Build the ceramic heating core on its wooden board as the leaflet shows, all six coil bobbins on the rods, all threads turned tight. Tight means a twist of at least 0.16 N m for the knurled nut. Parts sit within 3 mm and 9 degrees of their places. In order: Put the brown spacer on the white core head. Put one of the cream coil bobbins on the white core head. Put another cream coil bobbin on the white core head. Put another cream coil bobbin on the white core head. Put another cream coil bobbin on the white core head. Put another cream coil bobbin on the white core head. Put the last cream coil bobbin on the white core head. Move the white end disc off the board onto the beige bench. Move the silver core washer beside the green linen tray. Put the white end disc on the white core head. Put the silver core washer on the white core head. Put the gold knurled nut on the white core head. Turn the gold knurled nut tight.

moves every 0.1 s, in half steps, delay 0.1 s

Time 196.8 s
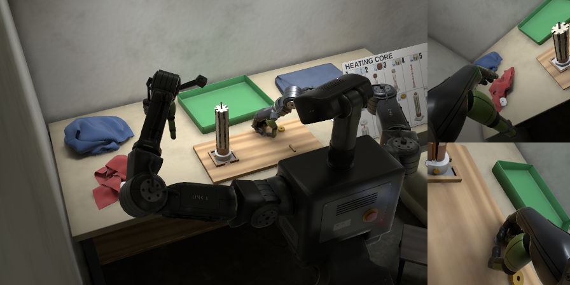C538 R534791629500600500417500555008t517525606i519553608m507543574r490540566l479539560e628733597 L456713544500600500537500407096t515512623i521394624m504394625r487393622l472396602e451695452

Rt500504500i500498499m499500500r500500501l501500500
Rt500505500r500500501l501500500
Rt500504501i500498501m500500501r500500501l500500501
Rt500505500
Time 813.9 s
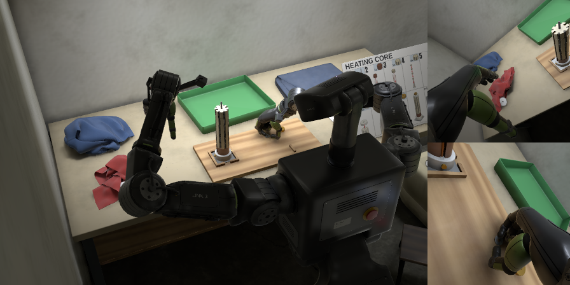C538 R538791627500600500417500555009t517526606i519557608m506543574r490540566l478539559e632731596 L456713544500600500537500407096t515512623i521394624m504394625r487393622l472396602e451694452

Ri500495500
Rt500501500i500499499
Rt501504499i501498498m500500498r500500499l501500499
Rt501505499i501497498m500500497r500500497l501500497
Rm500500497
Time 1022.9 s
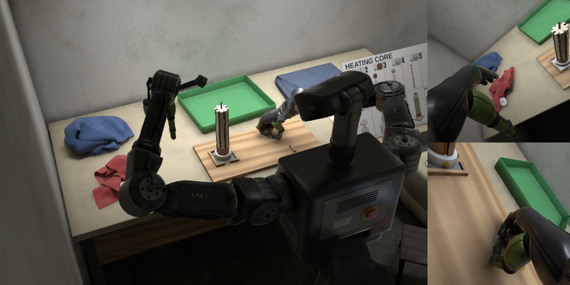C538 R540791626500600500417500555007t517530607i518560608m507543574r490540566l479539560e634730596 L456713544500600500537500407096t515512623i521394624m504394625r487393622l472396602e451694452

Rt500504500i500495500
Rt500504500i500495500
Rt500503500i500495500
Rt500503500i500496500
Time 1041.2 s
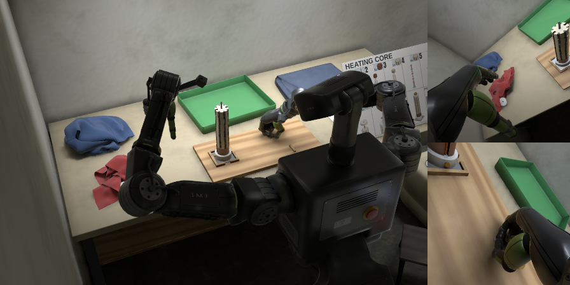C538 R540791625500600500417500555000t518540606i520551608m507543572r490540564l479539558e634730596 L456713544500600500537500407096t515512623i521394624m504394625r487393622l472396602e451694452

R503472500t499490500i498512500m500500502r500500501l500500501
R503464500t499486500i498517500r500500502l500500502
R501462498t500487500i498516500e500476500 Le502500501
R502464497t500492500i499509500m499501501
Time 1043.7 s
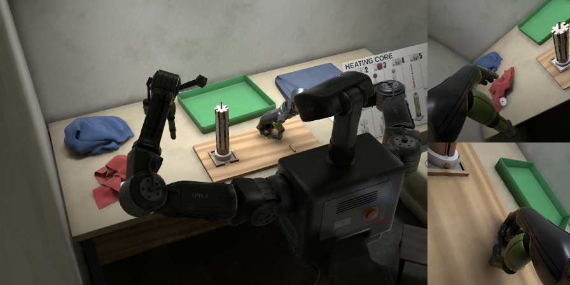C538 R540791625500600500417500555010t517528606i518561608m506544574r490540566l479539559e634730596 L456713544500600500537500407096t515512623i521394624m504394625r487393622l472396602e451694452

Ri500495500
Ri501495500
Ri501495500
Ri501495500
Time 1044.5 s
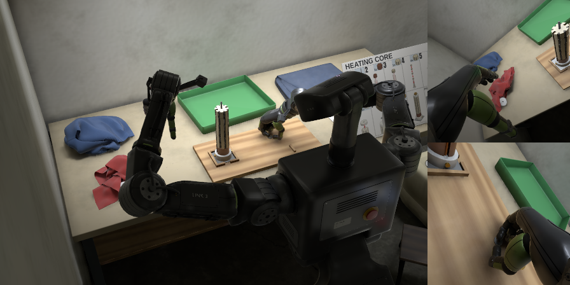C538 R540791625500600500417500555003t517530606i519552607m506544573r490540565l479539559e634730596 L456713544500600500537500407096t515512623i521394624m504394625r487393622l472396602e451694452

Rt500505500l500500501
Rt500505500
Rt500505500
Rt500505500
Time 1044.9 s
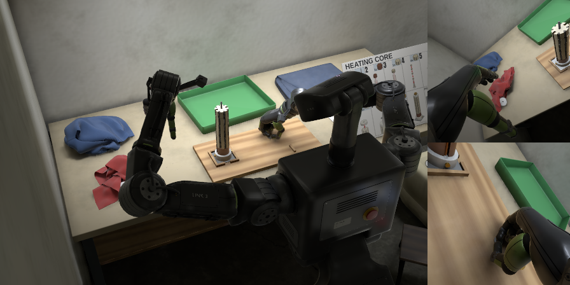C538 R540791625500600500417500555000t518535606i519551608m506544574r490540566l478539560e634730596 L456713544500600500537500407096t515512623i521394624m504394625r487393622l472396602e451694452

Rt500505500
Rt500505500
Rt500505500
Rt500501499r500500499
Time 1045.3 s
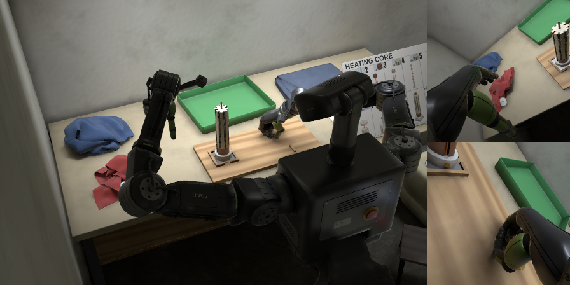C538 R540791625500600500417500555000t518539607i519552608m506544574r490540567l478539560e634730596 L456713544500600500537500407096t515512623i521394624m504394625r487393622l472396602e451694452

Rt500502498i500497498m500500498r500500498l501500498
R503492500t500500498i500498498
R503480500t500494500i499507500m500500499r500500499l500500499
R503468500t500488500i498516500m500500501r500500501l500500501
R501462498t500486501i498517500m500500502e500476500 Le500500500
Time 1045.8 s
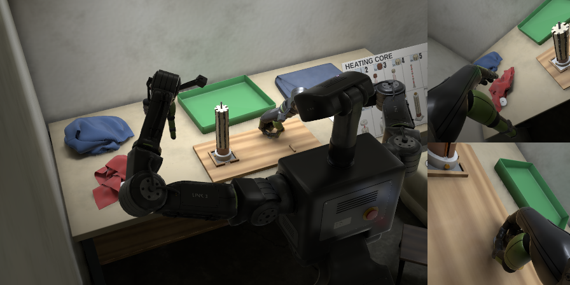C538 R540789625500600500417500555000t517539606i519552607m506544573r490540565l479539558e634729596 L456713544500600500537500407096t515512623i521394624m504394625r487393622l472396602e451694452

R502462497t500489501i499512500
R502464497
R503474500t500497499
Rt500499499
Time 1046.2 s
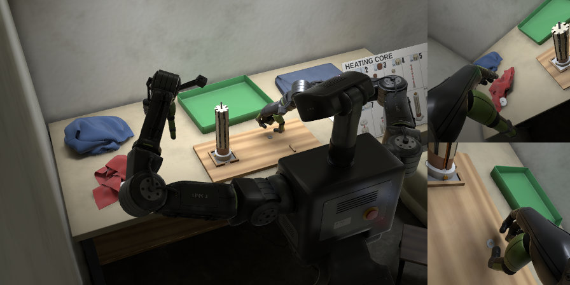C538 R540781625500600500417500555017t517524607i517569608m506544574r490540566l479539559e635724596 L456713543500600500537500407096t515512623i521394624m504394625r487393622l472396602e451694452

R503496500
hold
hold
R503516500
R503532500
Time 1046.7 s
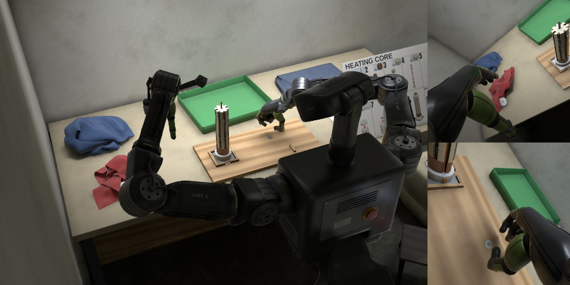C538 R540781625500600500417500555018t517524606i517570608m506544574r490540566l479539559e635725596 L456713544500600500537500407096t515512623i521394624m504394625r487393622l472396602e451694452

R501540498
R501538498
R503530500
R503518500
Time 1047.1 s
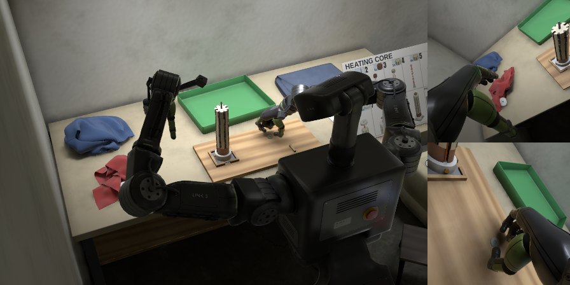C538 R540789625500600500417500555018t517524606i517570608m506544574r490540566l479539559e634729596 L456713544500600500537500407096t515512623i521394624m504394625r487393622l472396602e451694452

hold
hold
hold
hold
Rt500505500i500495500
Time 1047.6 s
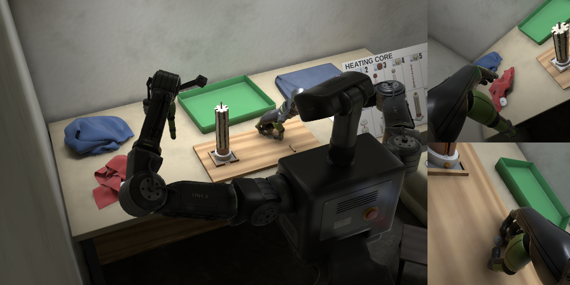C538 R540791625500600500417500555018t517524606i517570608m506544574r490540566l479539559e634730596 L456713544500600500537500407096t515512623i521394624m504394625r487393622l472396602e451694452

hold
Ri500495500
Rt500502500i500495500
Rt500501500i500495500
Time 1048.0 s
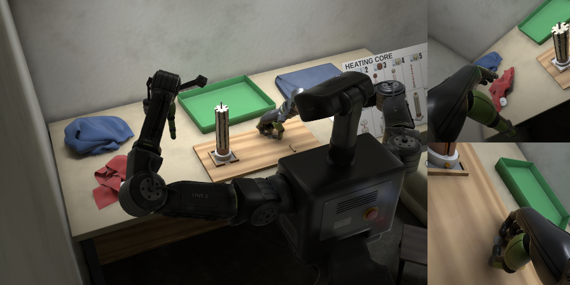C538 R540791625500600500417500555010t517529606i518564608m506544574r490540566l479539559e634730596 L456713544500600500537500407096t515512623i521394624m504394625r487393622l472396602e451694452

Rt500502500i500495500
Rt500503500i500495500
Rt500504500i501495500
Rt500504500i500495500
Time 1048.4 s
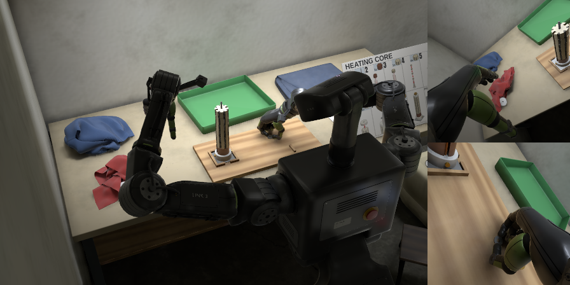C538 R540791625500600500417500555006t517531606i518559608m506544574r490540566l479539559e634730596 L456713544500600500537500407096t515512623i521394624m504394625r487393622l472396602e451694452

Rt500504500i500495500
Rt500503500i500495500
Rt500503500i501495499
Rt500503500
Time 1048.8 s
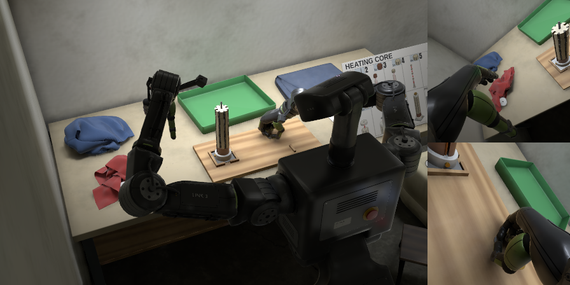C538 R540791625500600500417500555000t517535606i519554608m506544574r490540566l479539559e634730596 L456713544500600500537500407096t515512623i521394624m504394625r487393622l472396602e451694452

Rt500501499m500500499
Rt501503498i501496498m500500497r500500497l500500498
Rl501500497
Rt500503499i500496498m500500497r500500497
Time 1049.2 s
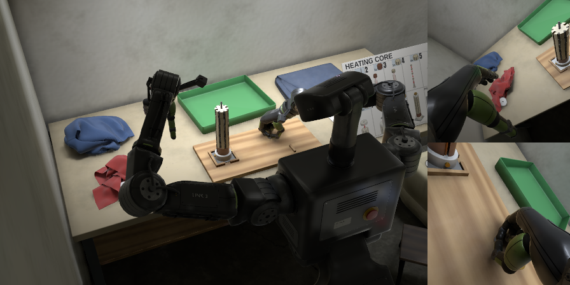C538 R540791625500600500417500555000t518538605i520550607m506544572r490540564l479539558e634730596 L456713544500600500537500407096t515512623i521394624m504394625r487393622l472396602e451694452

Rt500501500i500499500m500500497r500500497l501501498
Rt500502500m500500497l500500498
hold
R501486498t500498500i499504500m500499500r499500500l501500500
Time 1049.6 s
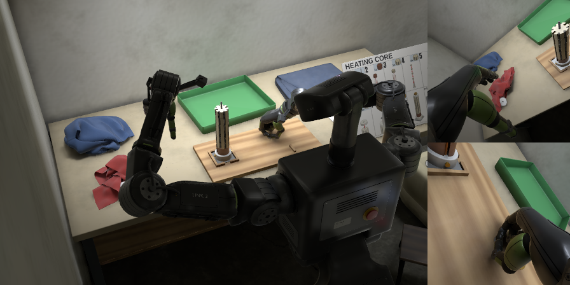C538 R540791625500600500417500555000t518538606i520550607m506544569r490540561l479540555e634730596 L456713544500600500537500407096t515512623i521394624m504394625r487393622l472396602e451694452

R501474498t499493500i498513501m500500502r500500502l500500502
R503464500t499489499i497519500m500500505r500499503l500499503
R504462498t500488501i498516500m500500505r500500502e503476500 Le500500500
R504462498t500491502m500500502r500500502l500500502
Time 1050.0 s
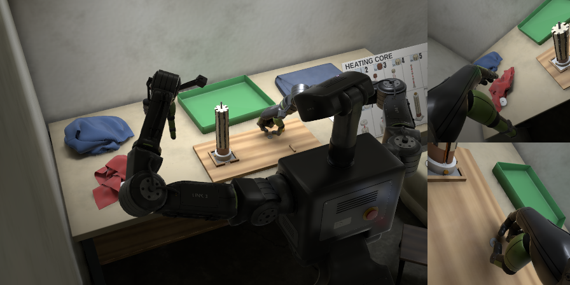C538 R540785625500600500417500555012t517528605i517567608m506543573r490539564l479539558e635726596 L456713544500600500537500407096t515512623i521394624m504394625r487393622l472396602e451694452

R503468500t500495501m500500501
R501480498r500500502l500500501
Rm500500501l500500501
Rr500501501
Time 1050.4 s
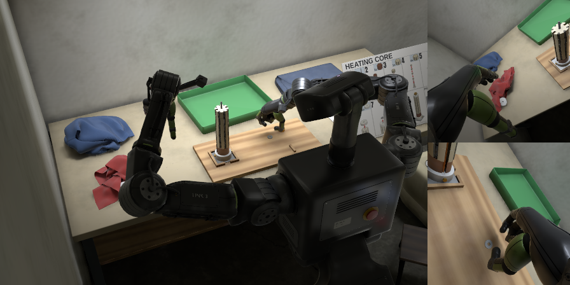C538 R540780625500600500417500555018t517523606i517570607m506543574r490540565l479539559e635724596 L456713543500600500537500407096t515512623i521394624m504394625r487393622l472396602e451694452

hold
R503500500
R503514500
R503532500
R503540500
R500538500
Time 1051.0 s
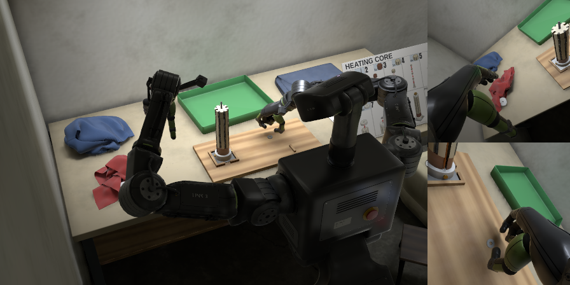C538 R540784625500600500417500555018t517523606i517570607m506543574r490540566l478539559e634726596 L456713543500600500537500407096t515512623i521394624m504394625r487393622l472396602e451694452

R500528500
R501518498
hold
hold
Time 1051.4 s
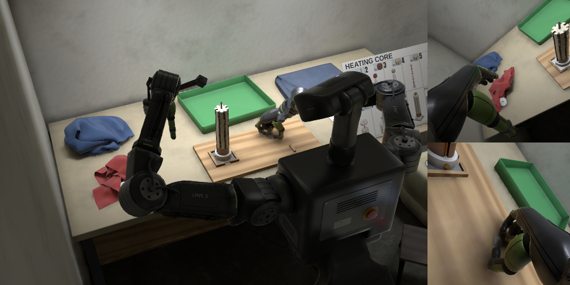C538 R540791625500600500417500555018t517523606i517570607m506543574r490540566l478539559e634730596 L456713544500600500537500407096t515512623i521394624m504394625r487393622l472396602e451694452

hold
hold
R503498500t500505500i500495500
hold
Ri501495500
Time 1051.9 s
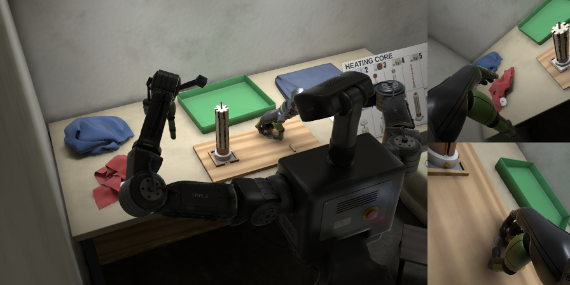C538 R540791625500600500417500555015t517525606i517568608m506543574r490540566l478539559e634730596 L456713544500600500537500407096t515512623i521394624m504394625r487393622l472396602e451694452

Ri501495500
Rt501502500i501495500
Ri500495500
Rt500503500i500495500
